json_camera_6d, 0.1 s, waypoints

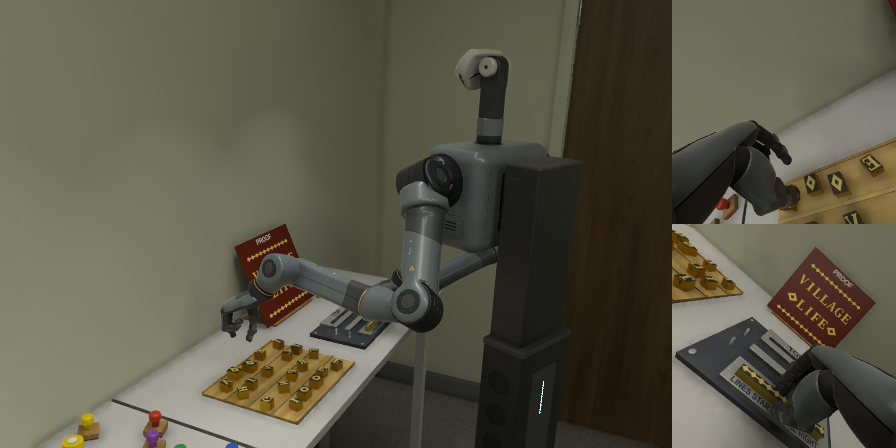R 124 286 1871, -8 95 31, -91 -20 36, 8, tips 17 34 123, 25 59 125, 6 58 125, -14 43 56. L -241 278 1527, -4 96 28, 97 10 -20, 16, tips 17 -23 124, 26 -69 125, 6 -44 75, -13 -40 67. Base. Camera 1613, 2 -96 -27
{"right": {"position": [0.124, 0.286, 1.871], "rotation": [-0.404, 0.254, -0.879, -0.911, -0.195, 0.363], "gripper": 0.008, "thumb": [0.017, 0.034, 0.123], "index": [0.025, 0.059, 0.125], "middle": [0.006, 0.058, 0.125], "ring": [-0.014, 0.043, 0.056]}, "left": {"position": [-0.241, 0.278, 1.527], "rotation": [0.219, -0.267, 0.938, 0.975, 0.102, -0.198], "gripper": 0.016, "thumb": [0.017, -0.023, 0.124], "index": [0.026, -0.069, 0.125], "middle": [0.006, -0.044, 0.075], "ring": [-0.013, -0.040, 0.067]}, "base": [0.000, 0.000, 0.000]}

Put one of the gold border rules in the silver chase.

{"right": {"position": [0.124, 0.286, 1.870], "rotation": [-0.401, 0.260, -0.878, -0.913, -0.195, 0.359], "gripper": 0.011, "thumb": [0.017, 0.032, 0.123], "index": [0.025, 0.061, 0.125], "middle": [0.006, 0.060, 0.125], "ring": [-0.013, 0.043, 0.056]}, "left": {"position": [-0.241, 0.278, 1.527], "rotation": [0.219, -0.268, 0.938, 0.975, 0.102, -0.198], "gripper": 0.016, "thumb": [0.017, -0.023, 0.124], "index": [0.026, -0.069, 0.125], "middle": [0.006, -0.043, 0.075], "ring": [-0.013, -0.040, 0.067]}, "base": [0.000, 0.000, 0.000]}
